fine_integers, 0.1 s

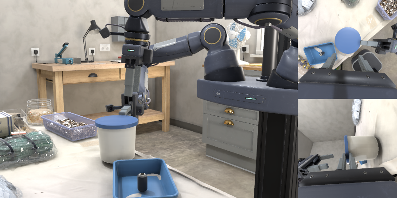R 579 -113 838, 74 68 -1, -1 0 -100, 9. L 598 -35 929, 7 -8 -99, -74 -67 0, 70. Camera 1050 620 1042, -60 -78 -17, -79 61 0
57937,-11265,83759,-14763,6557,-6390,935,59816,-3509,92944,28314,-12506,1512,7045

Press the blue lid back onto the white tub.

57931,-11250,83757,-14747,6562,-6388,42,59832,-3481,92918,28330,-12505,1509,7045
